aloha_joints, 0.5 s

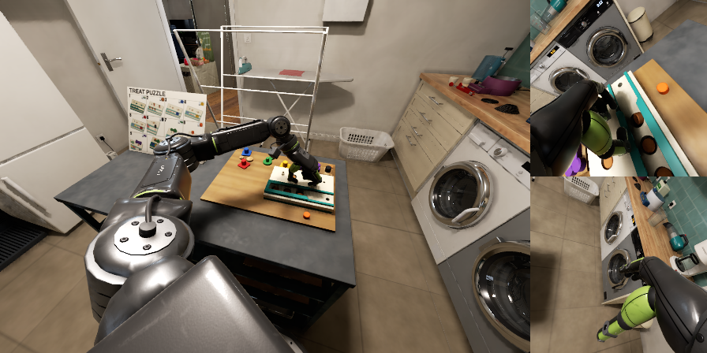R joints 9 129 19 115 -62 64 -145, 385 -305 345, 0 0 -100, 100 0 0, 96, tips 15 -12 123, 21 106 124, 4 106 125, -13 107 122, -28 104 102. L joints 66 64 -62 93 104 -67 -39, 489 281 67, -2 -2 -100, -46 89 -1, 19, tips 17 -23 107, 17 -71 108, 6 -44 74, -10 -40 66, -21 -39 60. Torso joints 352. Base. Head 45 42. Camera 80 59 507, 53 53 -67, 71 -71 0
[1.145, 1.109, -1.084, 1.621, 1.811, -1.172, -0.687, 0.20, 0.017, -0.023, 0.107, 0.017, -0.071, 0.108, 0.006, -0.044, 0.074, -0.010, -0.040, 0.066, -0.021, -0.039, 0.060, 0.160, 2.259, 0.338, 2.009, -1.088, 1.124, -2.529, 1.00, 0.015, -0.012, 0.123, 0.021, 0.106, 0.124, 0.004, 0.106, 0.125, -0.013, 0.107, 0.122, -0.028, 0.104, 0.102, 0.352, 0.000, 0.000, 0.000, 0.785, 0.733]

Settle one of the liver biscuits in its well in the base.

[1.141, 1.009, -1.077, 1.392, 2.009, -1.378, -0.669, 0.20, 0.016, -0.023, 0.107, 0.017, -0.071, 0.107, 0.006, -0.044, 0.074, -0.010, -0.041, 0.067, -0.021, -0.039, 0.060, 0.160, 2.259, 0.338, 2.009, -1.088, 1.125, -2.529, 1.00, 0.015, -0.012, 0.123, 0.021, 0.106, 0.124, 0.004, 0.106, 0.125, -0.013, 0.107, 0.122, -0.028, 0.104, 0.102, 0.352, 0.000, 0.000, 0.000, 0.783, 0.733]
